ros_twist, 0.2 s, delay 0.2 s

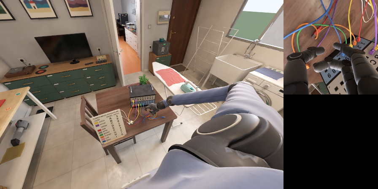R 673 -493 829, 57 15 -81, 66 50 56, 3, tips 0 -30 170, 15 17 178, -15 -25 119. Base. Camera 124 -55 1737, 61 -39 -69, -54 -84 0

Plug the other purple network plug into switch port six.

twist: {linear: {x: 0.003, y: -0.021, z: -0.007}, angular: {x: -0.72, y: 0.21, z: 0.79}}
gripper: {position: 0.002}
thumb: {thumb_x: 0.000, thumb_y: 0.000, thumb_z: 0.000}
index: {index_x: 0.000, index_y: 0.000, index_z: 0.000}
middle: {middle_x: 0.000, middle_y: 0.000, middle_z: 0.000}
cmd_vel: {linear: {x: 0.000, y: 0.000}, angular: {z: 0.00}}
